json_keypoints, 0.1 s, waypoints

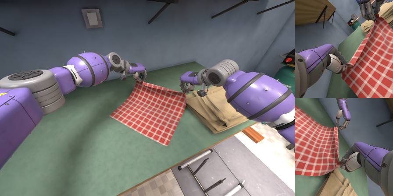R 665 -117 128, 31 -11 -94, 68 72 14, 0, tips 15 42 123, 21 55 125, 4 56 125, -13 50 122. L 749 126 113, 31 -11 -94, -62 73 -29, 0, tips 16 -44 123, 21 -58 126, 4 -59 126, -13 -52 121. Base. Head 8 42. Camera 177 12 494, 74 10 -67, 14 -99 0
{"right": {"points": [626.8, -103.1, 241.5, 657.7, -124.0, 127.0, 671.4, -109.7, 129.9], "thumb": [15.1, 41.8, 123.4], "index": [20.8, 55.4, 125.5], "middle": [4.2, 55.6, 124.7], "ring": [-12.7, 50.0, 121.9]}, "left": {"points": [711.8, 139.6, 226.6, 742.9, 133.4, 110.5, 755.3, 118.8, 116.3], "thumb": [16.1, -44.4, 122.6], "index": [20.9, -58.4, 125.6], "middle": [4.1, -59.0, 126.0], "ring": [-12.5, -52.4, 121.4]}, "base": [0.0, 0.0, 0.000], "head": [0.138, 0.731]}

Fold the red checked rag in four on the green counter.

{"right": {"points": [618.9, -101.9, 249.6, 648.9, -123.0, 134.9, 662.6, -108.7, 137.6], "thumb": [16.5, 54.2, 117.7], "index": [20.1, 45.3, 121.6], "middle": [4.4, 51.7, 123.0], "ring": [-12.7, 50.2, 121.1]}, "left": {"points": [701.5, 142.1, 234.7, 731.8, 136.0, 118.3, 744.2, 121.4, 124.1], "thumb": [17.0, -54.5, 118.5], "index": [20.3, -48.6, 122.2], "middle": [3.9, -54.2, 123.3], "ring": [-12.5, -53.3, 121.4]}, "base": [0.0, -0.1, -0.001], "head": [0.137, 0.728]}
